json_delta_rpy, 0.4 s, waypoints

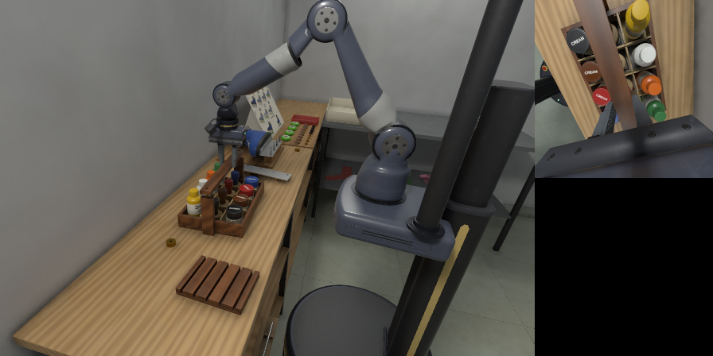R 543 80 160, -1 0 -100, 99 15 -1, 31. Base. Camera 121 884 564, 29 -84 -45, -93 -35 5

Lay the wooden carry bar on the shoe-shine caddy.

{"arm": {"position": {"x": 0.3, "y": -0.1, "z": -11.2}, "rotation": {"roll": 0.0, "pitch": 0.0, "yaw": 0.2}, "grip": 0.00}, "base": {"forward": -0.1, "left": -0.1, "turn_left": 0.0}}
